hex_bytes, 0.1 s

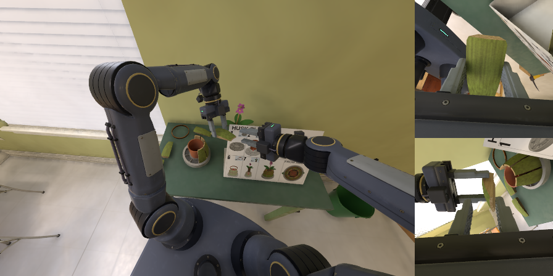R 134 392 309, -61 48 63, 24 87 -44, 32. L 52 449 376, 23 84 -49, 82 10 56, 48. Base. Camera 737, 0 80 61, 100 0 0

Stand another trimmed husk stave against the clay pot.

7C28297E282B82D7BEB587FD7FD8067FD7F67F2A83800800800
